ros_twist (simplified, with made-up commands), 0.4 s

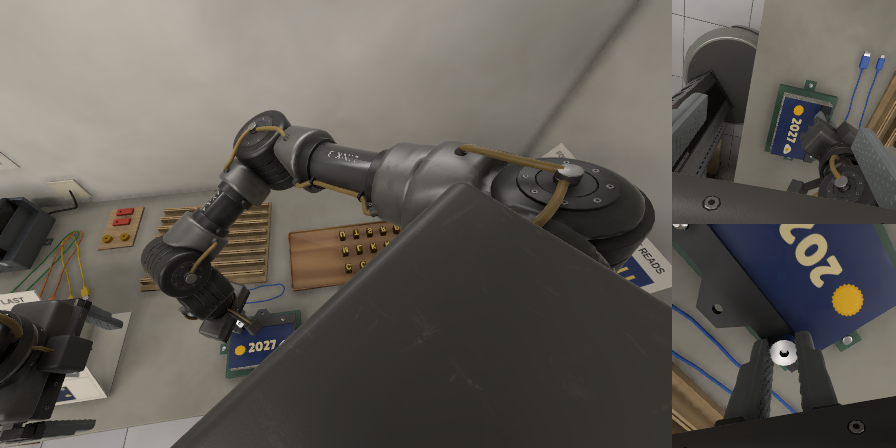R 384 -6 63, 0 0 -100, -51 86 0, 19. L 357 148 318, 0 0 -100, 81 -59 0, 110. Base. Head -44 56. Camera 102 -50 736, 40 -39 -83, -69 -72 0

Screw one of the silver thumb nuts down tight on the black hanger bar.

right_twist: {linear: {x: 0.000, y: 0.001, z: 0.000}, angular: {x: 0.00, y: 0.00, z: -0.02}}
right_gripper: {position: 0.030}
left_twist: {linear: {x: 0.000, y: 0.000, z: 0.000}, angular: {x: 0.00, y: 0.00, z: 0.00}}
left_gripper: {position: 0.110}
cmd_vel: {linear: {x: 0.000, y: 0.000}, angular: {z: 0.000}}
head: {pan: 0.00, tilt: 0.00}
